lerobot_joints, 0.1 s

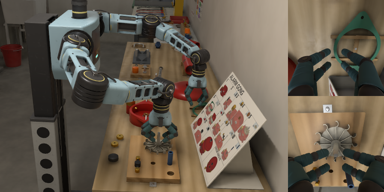R joints 73 73 -91 119 77 -78 48, 394 -292 56, 0 0 -100, 100 0 0, 26, tips 19 -21 109, 19 21 109, -19 21 109, -19 -21 109. L joints 90 8 -112 55 -77 72 45, 575 63 63, 0 0 -100, 100 1 0, 24, tips 19 20 131, 19 -20 131, -19 -20 131, -19 20 131. Torso joints 771. Base. Camera 335 -1371 733, 0 91 -41, 100 2 4
{"right_j1.pos": 73.1, "right_j2.pos": 73.3, "right_j3.pos": -90.7, "right_j4.pos": 119.5, "right_j5.pos": 77.2, "right_j6.pos": -78.0, "right_j7.pos": 47.6, "right_grip.pos": 23, "right_thumb_x.pos": 18.6, "right_thumb_y.pos": -21.3, "right_thumb_z.pos": 109.2, "right_index_x.pos": 18.6, "right_index_y.pos": 21.0, "right_index_z.pos": 109.2, "right_middle_x.pos": -18.6, "right_middle_y.pos": 20.8, "right_middle_z.pos": 108.8, "right_ring_x.pos": -18.6, "right_ring_y.pos": -21.0, "right_ring_z.pos": 109.1, "left_j1.pos": 90.5, "left_j2.pos": 8.4, "left_j3.pos": -112.1, "left_j4.pos": 55.3, "left_j5.pos": -76.8, "left_j6.pos": 72.0, "left_j7.pos": 45.3, "left_grip.pos": 21, "left_thumb_x.pos": 18.6, "left_thumb_y.pos": 19.9, "left_thumb_z.pos": 130.6, "left_index_x.pos": 18.6, "left_index_y.pos": -19.9, "left_index_z.pos": 130.5, "left_middle_x.pos": -18.6, "left_middle_y.pos": -19.9, "left_middle_z.pos": 130.5, "left_ring_x.pos": -18.6, "left_ring_y.pos": 20.4, "left_ring_z.pos": 130.9, "t1.pos": 770.7, "forward.pos": 0.0, "left.pos": 0.0, "turn_left.pos": 0.0}

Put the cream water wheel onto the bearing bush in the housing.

{"right_j1.pos": 72.0, "right_j2.pos": 73.0, "right_j3.pos": -91.3, "right_j4.pos": 119.0, "right_j5.pos": 76.0, "right_j6.pos": -76.5, "right_j7.pos": 47.7, "right_grip.pos": 24, "right_thumb_x.pos": 18.6, "right_thumb_y.pos": -21.2, "right_thumb_z.pos": 109.3, "right_index_x.pos": 18.6, "right_index_y.pos": 21.6, "right_index_z.pos": 109.3, "right_middle_x.pos": -18.6, "right_middle_y.pos": 21.2, "right_middle_z.pos": 108.6, "right_ring_x.pos": -18.6, "right_ring_y.pos": -20.6, "right_ring_z.pos": 108.8, "left_j1.pos": 90.5, "left_j2.pos": 8.4, "left_j3.pos": -112.1, "left_j4.pos": 55.3, "left_j5.pos": -76.8, "left_j6.pos": 72.0, "left_j7.pos": 45.3, "left_grip.pos": 21, "left_thumb_x.pos": 18.6, "left_thumb_y.pos": 20.2, "left_thumb_z.pos": 130.3, "left_index_x.pos": 18.6, "left_index_y.pos": -19.8, "left_index_z.pos": 130.6, "left_middle_x.pos": -18.6, "left_middle_y.pos": -19.8, "left_middle_z.pos": 130.6, "left_ring_x.pos": -18.6, "left_ring_y.pos": 19.6, "left_ring_z.pos": 130.6, "t1.pos": 770.7, "forward.pos": -0.2, "left.pos": -0.2, "turn_left.pos": 0.0}
